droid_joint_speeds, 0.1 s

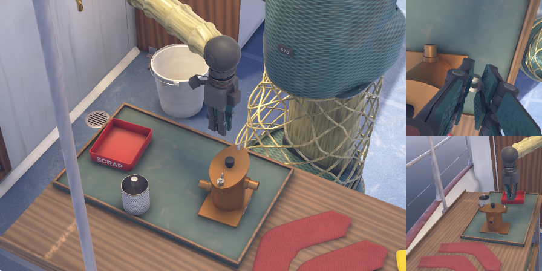R joints 112 19 86 100 111 89 -16, 652 114 1028, 0 1 -100, -99 -12 -1, 13. Torso joints 516. Camera 1634 905 2259, -53 -46 -71, -66 75 1

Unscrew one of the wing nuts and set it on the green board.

[-0.03, 0.25, -0.32, 0.34, -0.15, -0.31, 1.95, 1.00, -0.007]
